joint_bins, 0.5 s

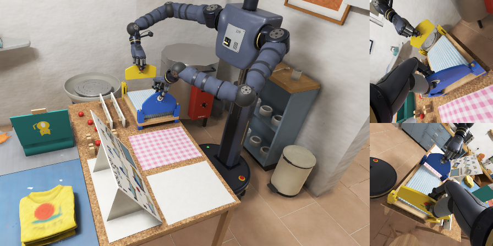R joints 65 77 -80 94 120 -63 -76, 452 -364 203, 0 0 -100, 17 99 0, 2, tips 16 36 124, 24 54 125, 6 54 125, -10 38 59, -21 38 54. L joints 59 21 -72 93 74 -57 -41, 505 -59 187, 24 -6 -97, 14 99 -3, 2, tips 14 -36 124, 24 -53 125, 5 -54 125, -9 -38 59, -21 -38 54. Torso joints 792. Base. Camera 1133 907 859, -52 -62 -58, -81 58 11

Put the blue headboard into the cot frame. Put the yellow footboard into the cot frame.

128 128 128 128 128 128 128 0 128 128 128 128 128 128 128 128 128 128 128 128 128 128 128 124 127 126 124 126 132 124 0 128 128 128 128 128 128 128 128 128 128 128 128 128 128 128 128 128 128 128
